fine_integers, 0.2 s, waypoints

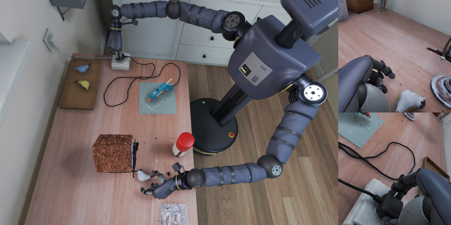R 524 -559 72, 1 0 -100, 58 82 1, 35, tips 16 19 124, 24 70 125, 6 70 125, -10 42 56, -22 42 51. L 764 113 58, 24 -67 -71, -94 -34 0, 47, tips 15 -5 125, 15 -89 125, 6 -44 74, -10 -40 66, -21 -39 59. Camera 814 146 908, -34 -27 -90, -80 58 13
52375,-55904,7217,9463,29809,58,3536,1554,1948,12404,2415,6980,12535,647,6987,12493,-1046,4227,5580,-2195,4154,5089,76359,11267,5762,20931,-14614,8685,4660,1541,-450,12453,1537,-8855,12546,610,-4366,7421,-965,-4030,6633,-2146,-3886,5949

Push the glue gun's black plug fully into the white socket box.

52358,-55949,7891,9481,29810,-44,4008,1554,1748,12404,2415,7380,12535,647,7387,12493,-976,4182,5603,-2153,4151,5083,76359,11267,5707,20933,-14613,8681,4663,1535,-443,12452,1540,-8873,12546,613,-4364,7388,-975,-4046,6626,-2178,-3885,5953
